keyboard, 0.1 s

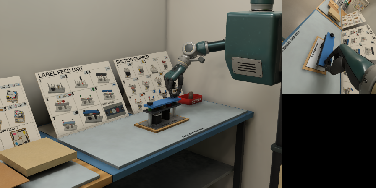R 157 462 1718, 0 100 1, -82 1 -58, 9, tips 15 30 124, 15 63 125, 6 44 67, -10 40 60, -21 40 54. Base. Camera 597, 0 26 97, 100 0 0

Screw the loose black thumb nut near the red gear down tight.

> e8 l1 x9 middle 0 0 -2 little 0 1 -2
